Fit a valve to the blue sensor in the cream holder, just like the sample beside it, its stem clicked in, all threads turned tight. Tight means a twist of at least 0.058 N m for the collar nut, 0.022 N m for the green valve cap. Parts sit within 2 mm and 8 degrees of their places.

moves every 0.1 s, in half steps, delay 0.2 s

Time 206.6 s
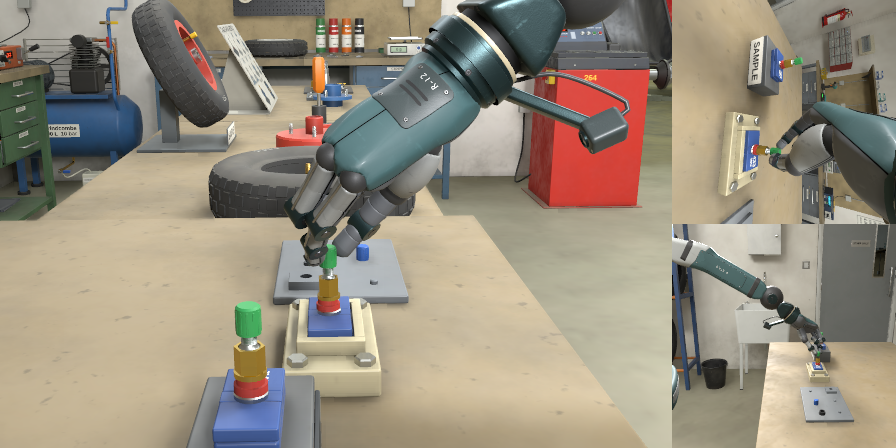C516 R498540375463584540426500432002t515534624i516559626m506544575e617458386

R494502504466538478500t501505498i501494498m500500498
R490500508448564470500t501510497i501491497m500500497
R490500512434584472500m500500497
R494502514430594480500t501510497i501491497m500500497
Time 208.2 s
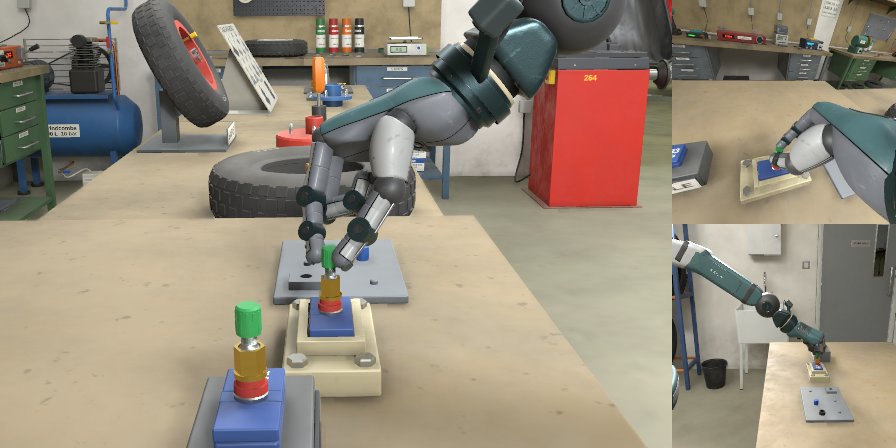C516 R498541377470584456418501557000t516535624i516557625m507544564e618458388

R498498498514486492500t500496500i499504500
R494496494530468488500
R492494490552440480500
R492494488566420480500i500502500m500499503
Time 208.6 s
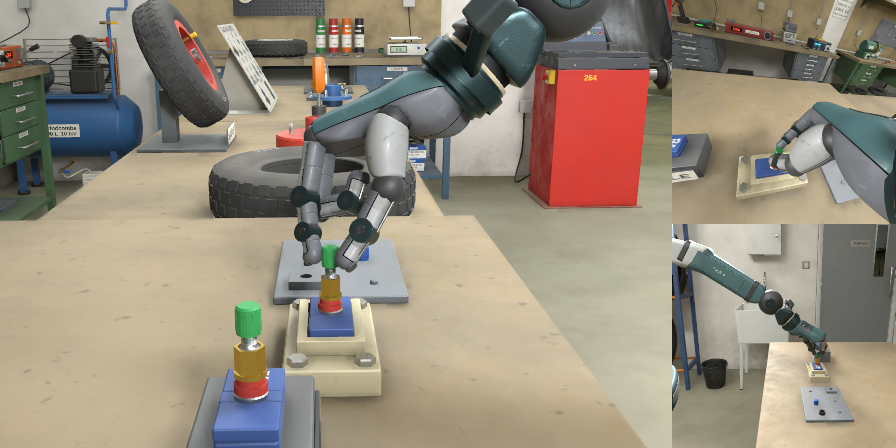C516 R498541377480591463411499546005t516532624i515561626m507544566e616458388

R496494488570410490500m500498504
R502496488568406502500m500499504
R506498486568406514500m500499503
R506500488566412524500
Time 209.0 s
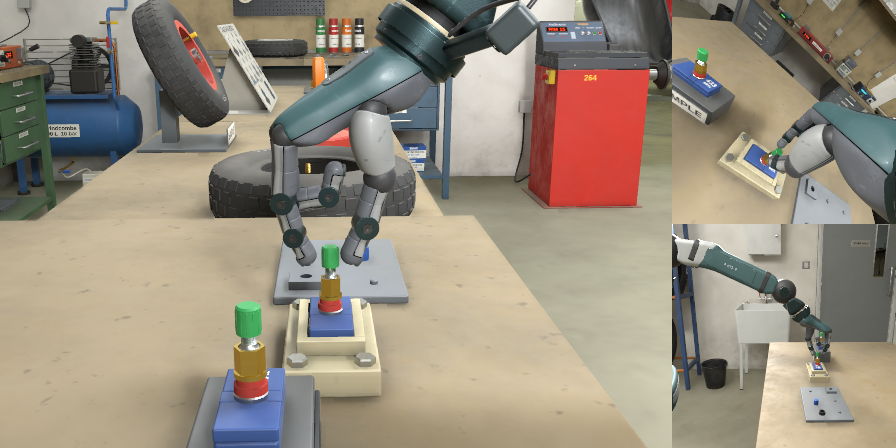C516 R498540376498600507401499484006t516531624i515562626m507543570e611460387

R510502490560424532500m499500502
R510502492544446528500m499500502
R506502496522474516500
Rm500501502
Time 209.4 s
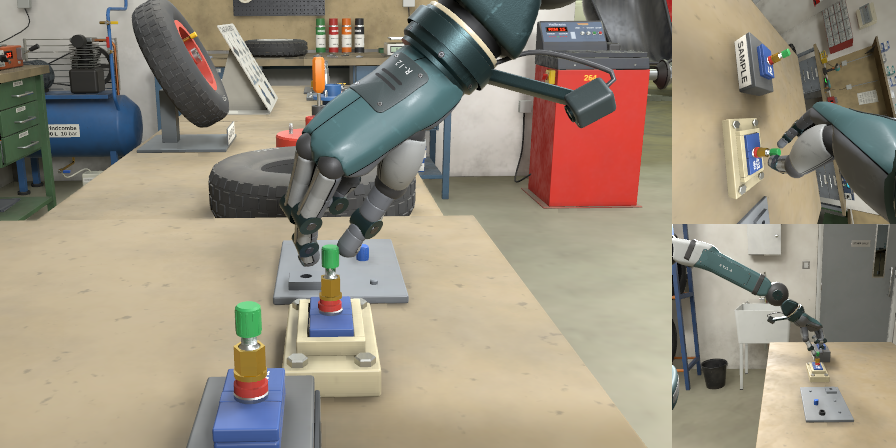C516 R498540376467586539424500435006t516531624i516563626m506542572e616458386

hold
hold
R500500500502498502500t499505500i500494500
R500500500504496504500
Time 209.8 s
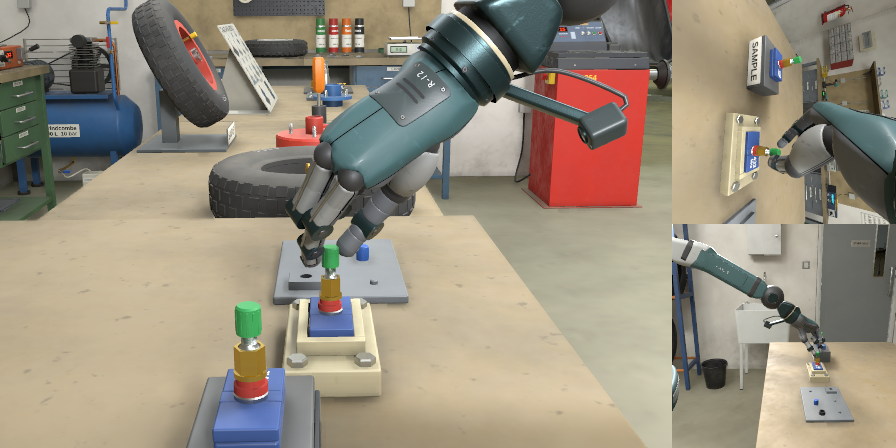C516 R498540376464584540426500433007t516531624i516563626m506543574e617458386

R500500500502498502500i501494500
R498500500496506496500t500501500i500496500
R496502502486516488500t501504499i501494498
R494502504476528482500t501508497i501491496m500500497
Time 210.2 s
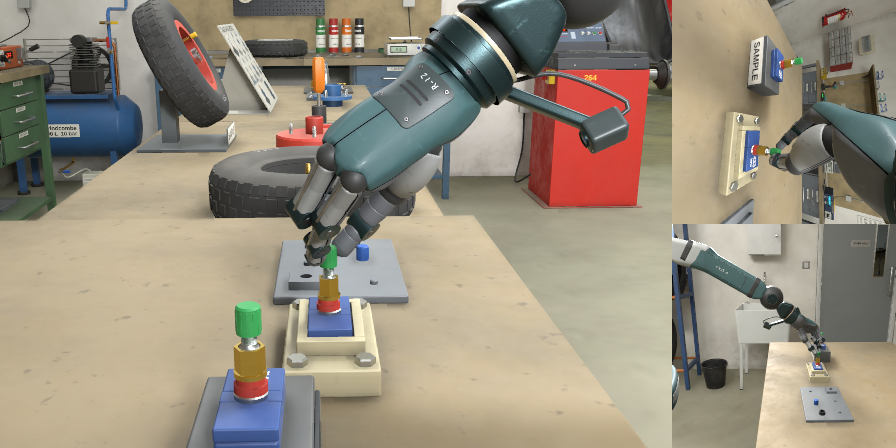C516 R498540376464584540426500433002t515534625i516558626m506543574e617458386

R492502506456552474500t501512496i502489496
R492500510440576470500i502490496m500500497
R494502512432590476500t502511497m500500497
R496504514430596486500m500500497
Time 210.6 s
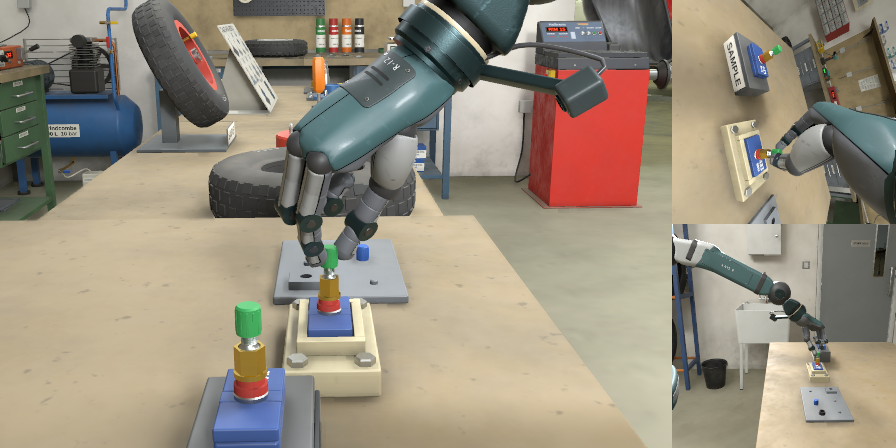C516 R498540376490597521407498463000t514535624i516557625m506543571e612460386

R502506514428596500500m500500497
R506508514430590512500
R510508512436576520500t503510497i501490497m500500497
R510508510446560524500
